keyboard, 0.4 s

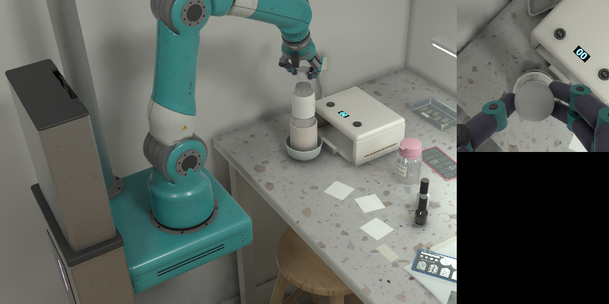R 118 751 1344, 13 87 47, 96 0 -27, 23, tips 0 -18 122, 10 19 123, -10 19 123. Camera 992, -4 58 81, 100 7 0

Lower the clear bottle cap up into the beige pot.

> f42 w2 x15
